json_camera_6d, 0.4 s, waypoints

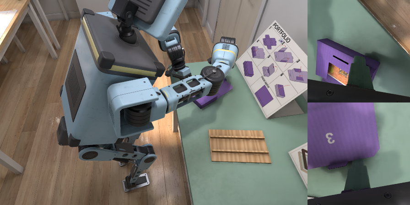R 385 -164 1253, 9 61 79, -56 -62 55, 0. L 170 -73 1166, 32 84 43, -47 -25 85, 0. Base. Camera 918, -6 -62 -78
{"right": {"position": [0.385, -0.164, 1.253], "rotation": [-0.825, 0.489, -0.283, -0.557, -0.623, 0.550], "gripper": 0.000}, "left": {"position": [0.170, -0.073, 1.166], "rotation": [-0.822, 0.473, -0.318, -0.471, -0.252, 0.845], "gripper": 0.000}, "base": [0.000, 0.000, 0.000]}

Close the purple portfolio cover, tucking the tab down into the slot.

{"right": {"position": [0.374, -0.179, 1.224], "rotation": [-0.825, 0.482, -0.293, -0.558, -0.622, 0.549], "gripper": 0.000}, "left": {"position": [0.172, -0.067, 1.175], "rotation": [-0.818, 0.475, -0.323, -0.482, -0.262, 0.836], "gripper": 0.000}, "base": [0.000, 0.000, 0.000]}
